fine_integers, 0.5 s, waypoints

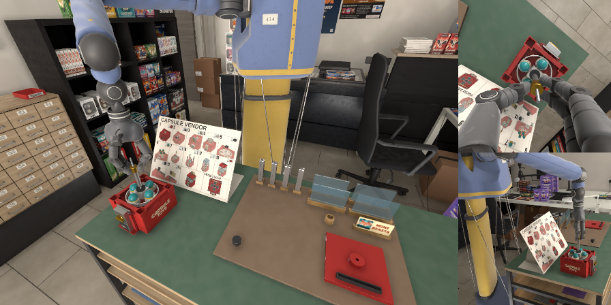R 677 -562 224, 2 -3 -100, 13 -99 3, 13, tips 0 -18 176, 15 18 178, -15 18 178. Base. Camera 1244 -208 650, -84 -4 -55, -3 100 -2
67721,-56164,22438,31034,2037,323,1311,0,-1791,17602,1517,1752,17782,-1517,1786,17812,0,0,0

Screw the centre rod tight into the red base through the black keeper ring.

67645,-56132,21487,30998,2035,346,0,0,-36,16849,1517,402,17283,-1517,233,17245,0,3,-2
